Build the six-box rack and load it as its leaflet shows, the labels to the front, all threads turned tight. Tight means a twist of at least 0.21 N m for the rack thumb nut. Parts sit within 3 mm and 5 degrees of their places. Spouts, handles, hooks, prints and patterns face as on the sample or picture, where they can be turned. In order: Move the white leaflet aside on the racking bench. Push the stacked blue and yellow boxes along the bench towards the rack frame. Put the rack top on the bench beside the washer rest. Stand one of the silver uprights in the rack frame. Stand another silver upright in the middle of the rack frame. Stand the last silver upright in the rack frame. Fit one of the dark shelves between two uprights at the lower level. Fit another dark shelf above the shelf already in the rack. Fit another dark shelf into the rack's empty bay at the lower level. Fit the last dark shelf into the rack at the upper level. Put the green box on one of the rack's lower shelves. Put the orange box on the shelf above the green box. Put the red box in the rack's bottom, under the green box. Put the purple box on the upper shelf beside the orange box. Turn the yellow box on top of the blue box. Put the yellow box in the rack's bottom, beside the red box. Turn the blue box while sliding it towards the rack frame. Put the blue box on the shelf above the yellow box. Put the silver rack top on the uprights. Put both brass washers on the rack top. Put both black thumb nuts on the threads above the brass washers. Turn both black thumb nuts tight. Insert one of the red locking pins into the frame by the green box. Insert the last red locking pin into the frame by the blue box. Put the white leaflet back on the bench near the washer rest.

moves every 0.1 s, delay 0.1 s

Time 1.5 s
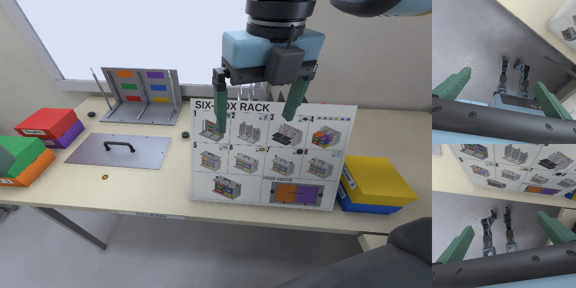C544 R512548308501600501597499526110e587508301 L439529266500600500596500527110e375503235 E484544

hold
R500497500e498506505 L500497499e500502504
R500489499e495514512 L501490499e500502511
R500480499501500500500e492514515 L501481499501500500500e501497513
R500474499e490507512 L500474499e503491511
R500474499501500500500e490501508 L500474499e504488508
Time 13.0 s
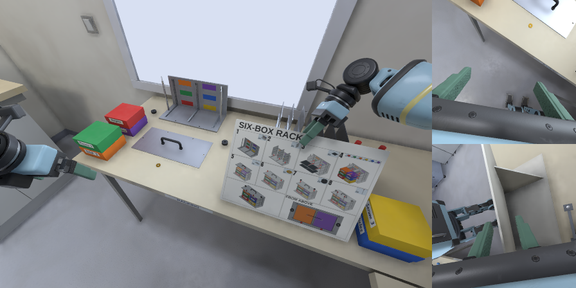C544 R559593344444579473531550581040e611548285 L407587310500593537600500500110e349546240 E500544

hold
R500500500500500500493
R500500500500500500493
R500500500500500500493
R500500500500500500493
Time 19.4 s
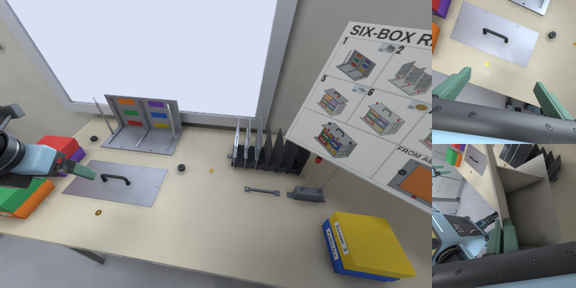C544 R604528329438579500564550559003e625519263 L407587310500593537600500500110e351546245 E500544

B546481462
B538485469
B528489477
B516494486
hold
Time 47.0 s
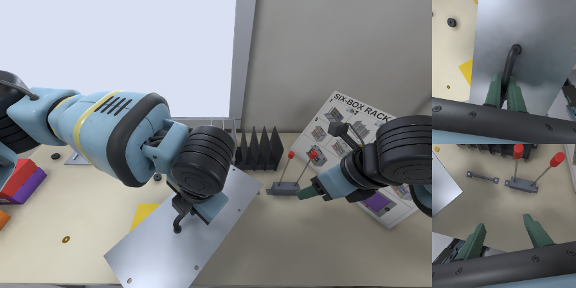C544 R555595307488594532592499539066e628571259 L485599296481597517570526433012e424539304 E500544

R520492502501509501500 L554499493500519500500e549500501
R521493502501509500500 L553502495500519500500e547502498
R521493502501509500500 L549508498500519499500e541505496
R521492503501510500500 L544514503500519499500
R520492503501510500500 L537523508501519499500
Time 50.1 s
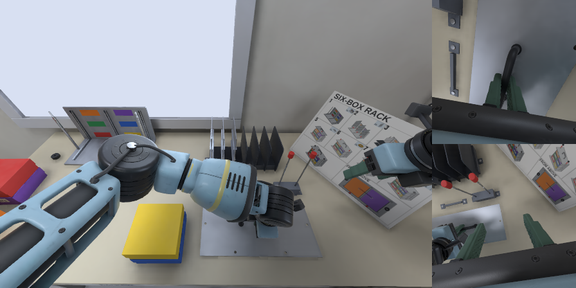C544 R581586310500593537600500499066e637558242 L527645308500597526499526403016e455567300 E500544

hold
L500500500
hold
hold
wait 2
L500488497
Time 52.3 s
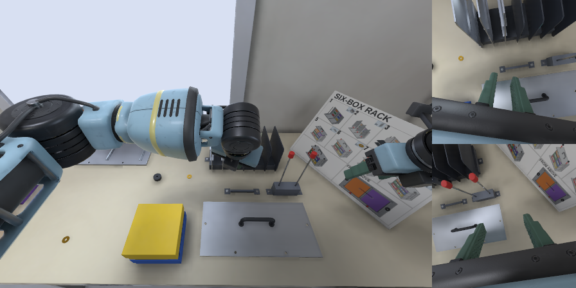C544 R581586309500593538600500499066e637558242 L505599334503592540596508474025e427549305 E500544

L486482518502479493500
L490487513502485494500e494493499
L495493507501492497500
L498497503
L500501500500500500500
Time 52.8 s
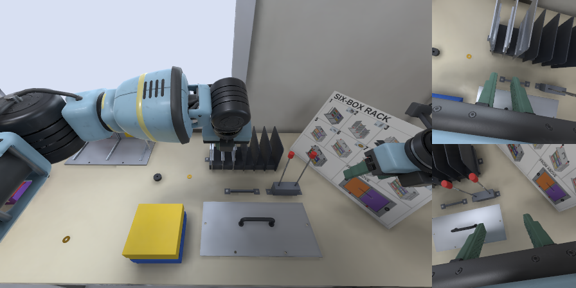C544 R581586310500593537600500499066e637559242 L501593341501591542600500498025e425547305 E500544

hold
B501500500
B510502500
B524506501
B535509501
B538509501
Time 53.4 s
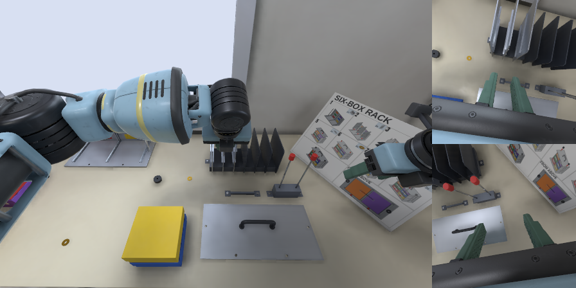C543 R581586310500592538600500499066e636559245 L500593341501590543600500498025e423547309 E500544

B531507501
B515504501
hold
hold
hold
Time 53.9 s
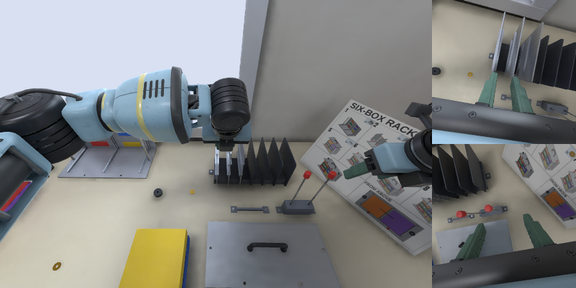C544 R581586310500593537600500499066e637558242 L501593341501591542600500498025e425547305 E500544

hold
R500501503
hold
hold
hold
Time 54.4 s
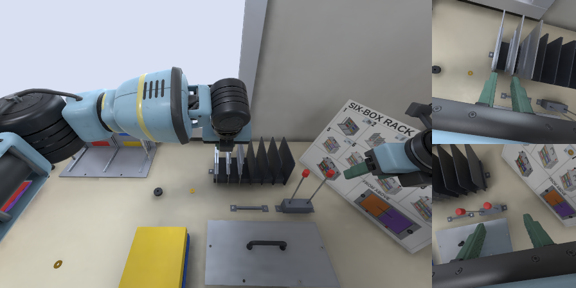C544 R581586310500593537600500499066e637558242 L501593341501591542600500498025e425547305 E500544

hold
L496507509
L492514519
L488521527
L487524530
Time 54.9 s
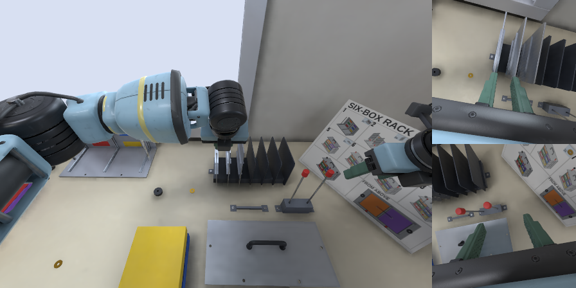C543 R581586310500593537600500499066e637558242 L498597346501591542600500498025e423550305 E500544

L490525522
L495524512500500500500
L499522504
L500519501e501507500
L500511500
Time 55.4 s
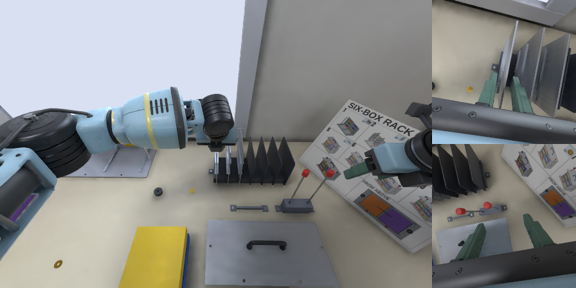C544 R581586310500593537600500499066e637558242 L495610354501591542600500498025e423556305 E500544

L500504500
hold
L500500500500500500476
hold
hold
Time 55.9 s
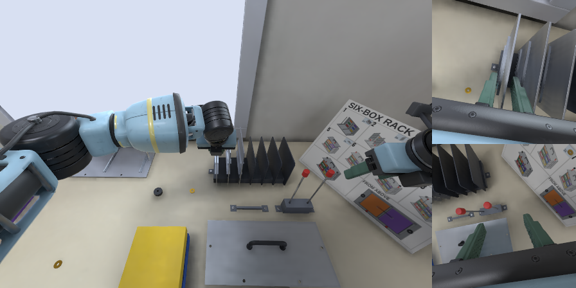C544 R581586309500593537600500499066e637558242 L495612354501591542600500498011e423556305 E500544

hold
hold
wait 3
L500490499
L500480499500499500500
L500473500
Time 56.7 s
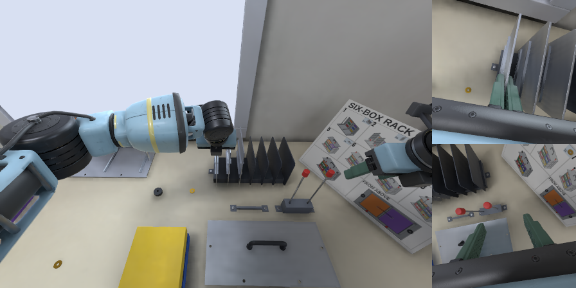C544 R581586309500593537600500499066e637558242 L495609354501591542600500499003e423555305 E500544

L496474499
L483478495
L468484492e467489494
L456487489e457491490
L451486488e452492486
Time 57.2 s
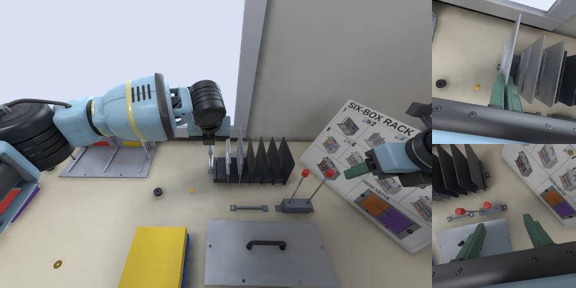C544 R581586310500593537600500499066e637558242 L485598352501591542600500499003e410549303 E500544

L449488487e452494483
L449487487e453494480
L449487487e454494476
L449487487e456495473
L449486487e458495470
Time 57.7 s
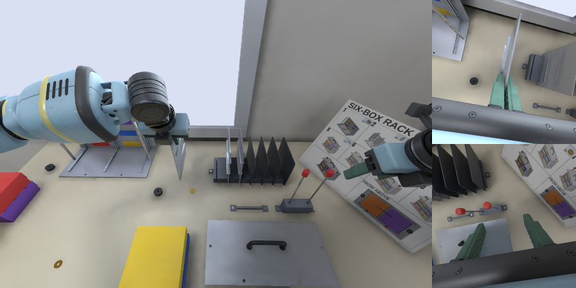C544 R581586310500593538600500499066e637558242 L458592345501591542600500499003e384546291 E500544

L449488487e461496468
L448486490e463496465
L448486492e465497463
L447487495e470499464
L447487499500500501500e475499466
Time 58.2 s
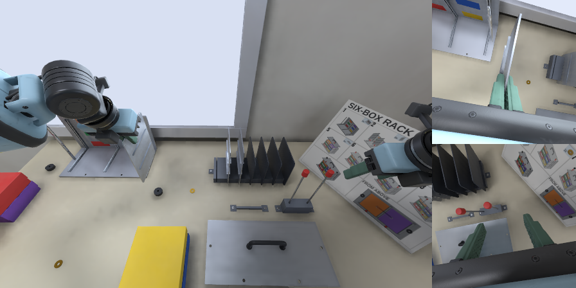C544 R581586310500593537600500499066e637559242 L430585339501591542600499499003e364545272 E500544

L448486504e481498470
L449486508e485499474
L450488512e489500480
L451488515e492499485
L451488518e496499492
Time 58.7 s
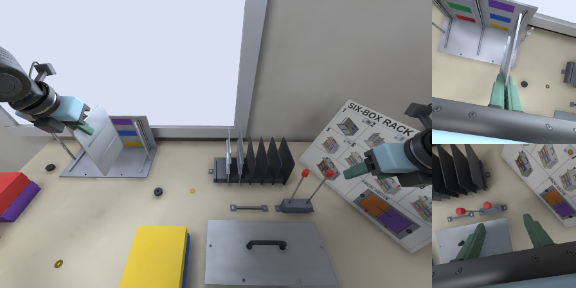C544 R581586310500593537600500499066e637559242 L402578343501591542600499499003e356544259 E500544

L452488520e499499498
L452488521e501498502
L453488521e503496506
L454487521e504495507
L454488521501499501500
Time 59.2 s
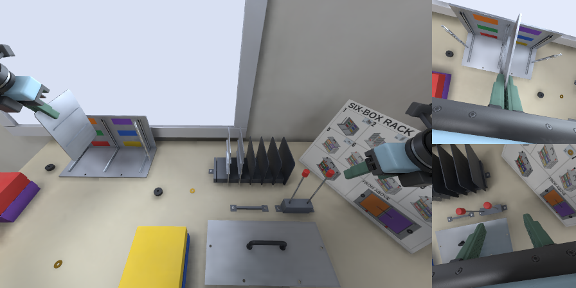C544 R581586310500593538600500499066e637559242 L376572354502591542600499499003e357543260 E500544

L453489521
L454487522500500501500
L458489520
L462490519
L468491516
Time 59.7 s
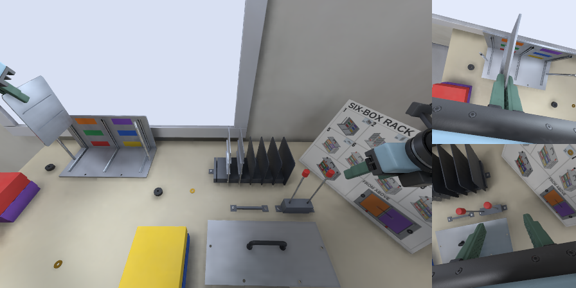C544 R581586309500593537600500499066e637558242 L352566365501591542600499499003e365539272 E500544

L475493512
L484495508
hold
L500498501
hold
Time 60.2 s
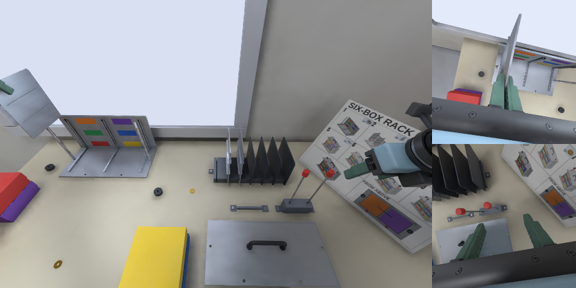C544 R581586309500593537600500499066e637558242 L342563370501591542600500499003e372536279 E500544

hold
hold
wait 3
L502504502501500500500
L504510503
L502513502
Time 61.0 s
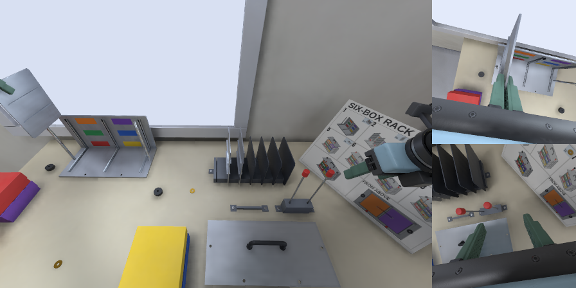C544 R581586310500593537600500499066e637558242 L343565370501590543600500499003e371537279 E500544

L500511501
L500506500
hold
hold
L500499500501500500500
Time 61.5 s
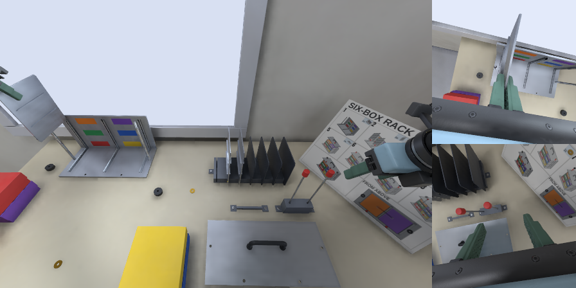C544 R581586309500593537600500499066e637558242 L343569371501590543600500499003e370539278 E500544

hold
L500505500
L500516500
L500529500e492511494
L500539499500501499500
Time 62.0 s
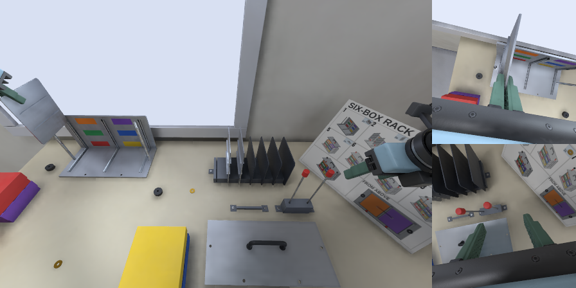C544 R581586309500593537600500499066e637558242 L343576371500590543600500499003e368542276 E500544

L500544499
L501547499
L501545500
L502543499
L502535499
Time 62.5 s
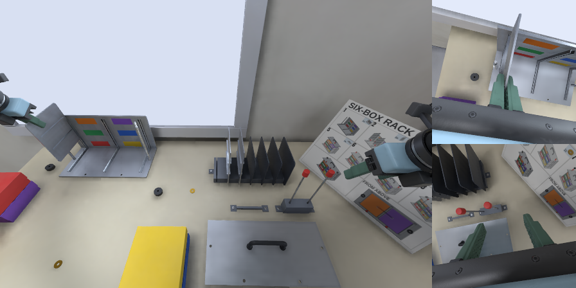C544 R581586309500593537600500499066e637558242 L343600371501590544600499499003e366553274 E500544

L502525500
L502516502
L502512503
L502507503
hold
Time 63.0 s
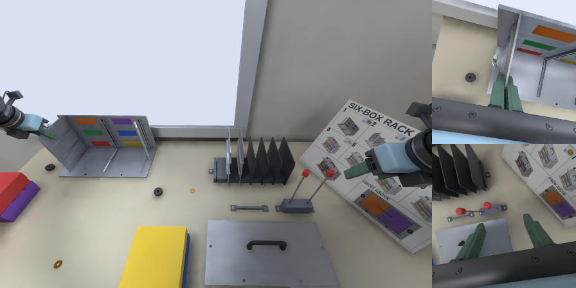C544 R581586309500593537600500499066e637558242 L343610372501590543600499500003e367558275 E500544

L502500502
hold
hold
L502498504
L502498505
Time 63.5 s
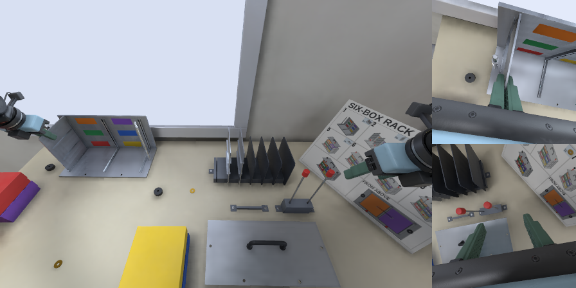C543 R581586310500593537600500499066e637558242 L342610372501590543600499499003e368558276 E500544

hold
hold
hold
L502499502
L501500500500500499521
hold
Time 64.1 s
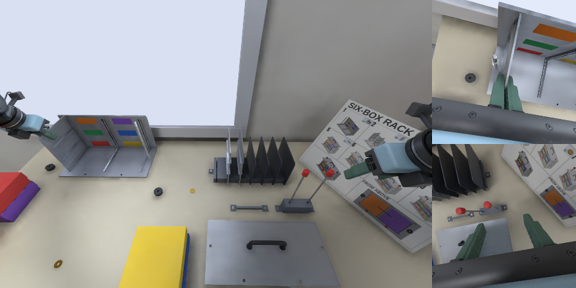C543 R581586310500593537600500499066e637558242 L342610372501590543600499499003e368558276 E500544

hold
hold
L499497499
L500489496
L502479492501501501500e487488485
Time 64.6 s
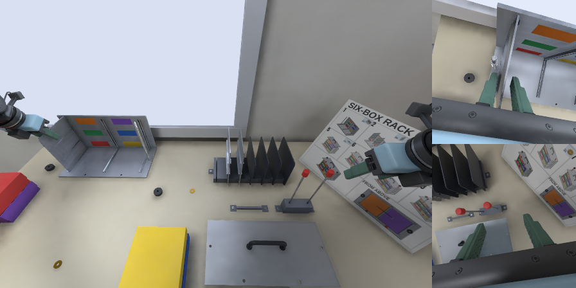C544 R581586309500593537600500499066e637558242 L343609372502590543600498499024e367557275 E500544

L511472487
L523471484
L537480486
L550488491
L553493493500500499500
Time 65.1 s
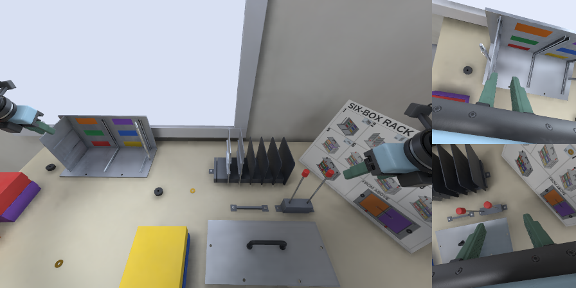C543 R581587310500593537600500499066e637559242 L355598365501590543600500498024e359552264 E500544

L553493493
L552493492e499495499
L553493492e501494502
L553493492
L553493493
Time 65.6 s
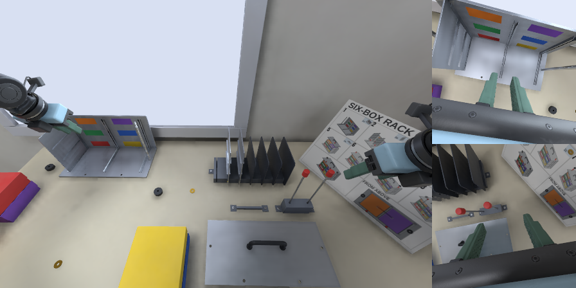C544 R581586310500593537600500499066e637558242 L383594360501590543600499499024e359550264 E500544

L553495493
L553494493
L553494493e512496518
L553495492e514495519
L553496492e517496522
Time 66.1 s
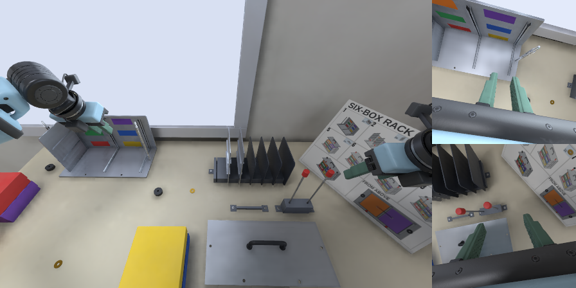C544 R581586310500593537600500499066e637558242 L412590356501590543600499499024e365549273 E500544

L553496493e519497523
L553499492e522499524
L552498492e524498524
L552501492e527499525
L552502492e530500525
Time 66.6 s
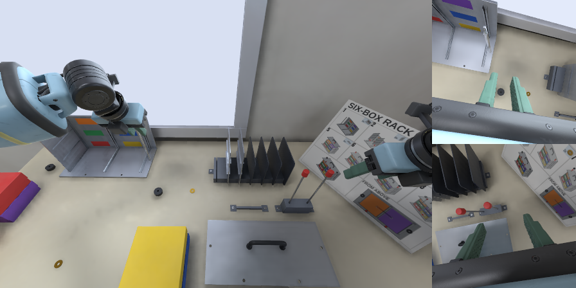C543 R581586310500593537600500499066e637559242 L440589351501590543600500499024e378548287 E500544

L552501493e533499524
L552502493e535499522
L552503492500500499500e538500521
L552502492e539500519
L551504492e542501518
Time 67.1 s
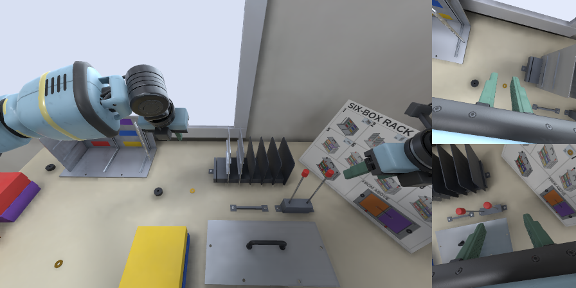C544 R581587310500593537600500499066e637559242 L469591347501590543600499499024e398548299 E500544

L552503492e544500516
L552502492e546500513
L551502492e547500510
L550502492e546500507
L547503493e544501505
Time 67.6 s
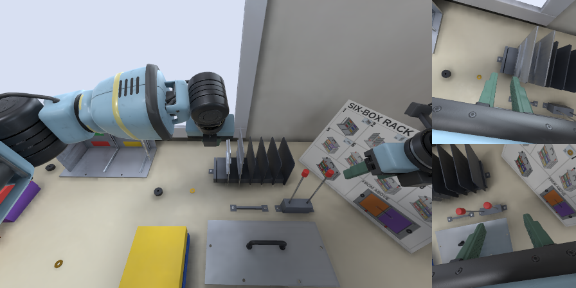C544 R581587310500593537600500499066e637559242 L496592343501590543600500499024e423548305 E500544

L538502494e536500502
L527501496
L514500498
L504501499
hold
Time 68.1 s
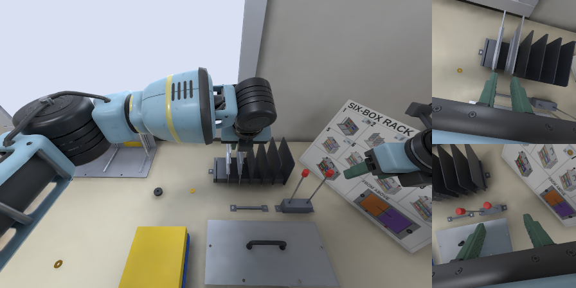C544 R581586310500593537600500499066e637559242 L512593340501590543600500499024e435548305 E500544

hold
hold
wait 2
L499500500
hold
hold
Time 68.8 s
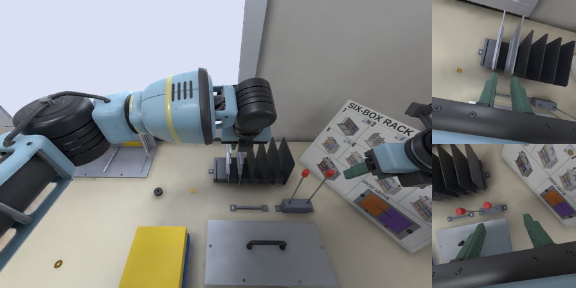C544 R581586310500593537600500499066e637558242 L511593340501590543600499499024e435548305 E500544

hold
L496507509
L492515519
L488522527499500501500
L488525530
L491526522
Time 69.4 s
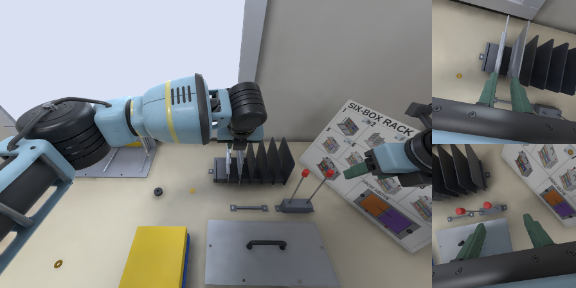C544 R581586310500593537600500499066e637558242 L508600349500591542600500499024e434553305 E500544

L495524512
L498521505
L499519501e500507499
L500513500
hold
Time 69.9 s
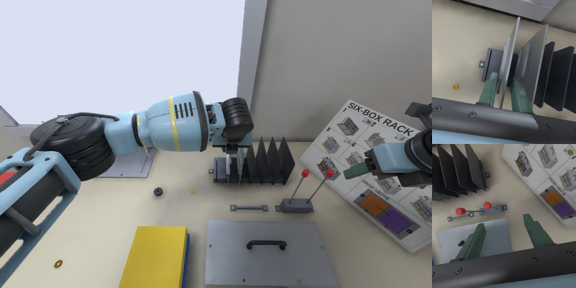C544 R581586310500593538600500499066e637558242 L506612354500591542600500499024e434558305 E500544

hold
L500499499500500500476
hold
L500500500
hold
